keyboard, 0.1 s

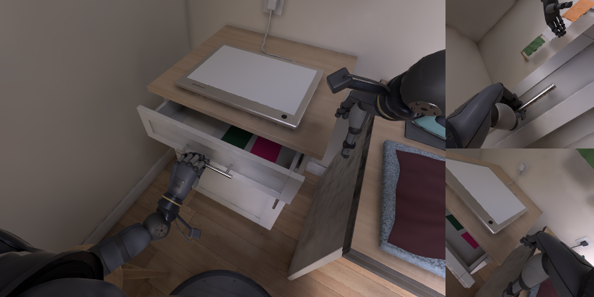R 264 341 312, 0 100 0, 26 0 97, 96, tips 15 -12 123, 21 106 124, 4 106 125, -13 107 122, -28 104 102. L -54 541 365, 44 38 81, -19 93 -32, 0, tips 15 -43 123, 21 -52 125, 4 -49 123, -12 -53 121, -28 -58 109. Base. Head 15 52. Camera 1242, 0 79 61, 100 0 0

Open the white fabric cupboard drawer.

L> a6 s11
